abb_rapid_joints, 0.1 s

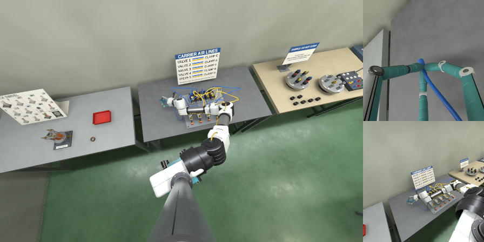R joints 48 52 -87 100 7 -28 -115, 676 -155 63, 70 35 -63, -57 -27 -78, 4, tips 0 -9 199, 7 4 199, -7 3 199. Torso joints 501. Base. Head -28 69. Camera 26 -36 1140, 32 -16 -93, -46 -89 0
MoveAbsJ [48.3,52.2,-86.6,100.5,7.4,-28.5,-114.5], vmax, fine, tool0;
g_MoveTo 3.6;
Set_thumb [0.0,-8.9,199.2];
Set_index [7.0,4.3,199.3];
Set_middle [-6.7,3.4,199.3];
Set_torso [501.5];
Set_base [0.0,0.0,0.0];
Set_head [-27.6,68.8];

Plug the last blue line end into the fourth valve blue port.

MoveAbsJ [54.8,54.1,-88.5,109.7,15.6,-42.2,-113.4], vmax, fine, tool0;
g_MoveTo 4.5;
Set_thumb [0.0,4.1,194.5];
Set_index [-9.9,-5.1,192.4];
Set_middle [9.1,-5.8,192.3];
